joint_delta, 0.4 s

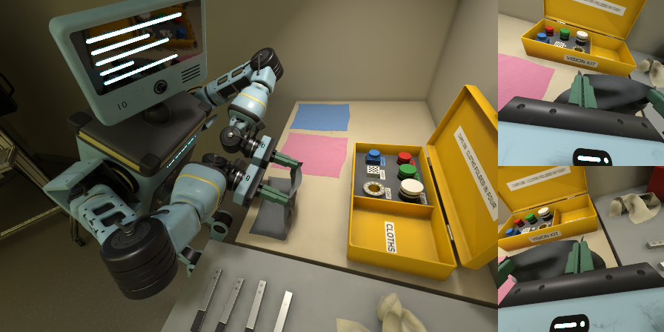R joints 139 27 -105 133 28 -98 109, 538 -83 920, 93 -1 -36, -1 -100 0, 2. L joints 149 20 -113 132 34 -95 120, 533 66 919, 93 2 -36, 2 -100 0, 2. Torso joints 270. Base. Camera 675 -483 1397, -37 68 -63, 92 35 -16

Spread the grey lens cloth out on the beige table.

R460472454547419421552498 L465454459543444411571498 T501 B500500500
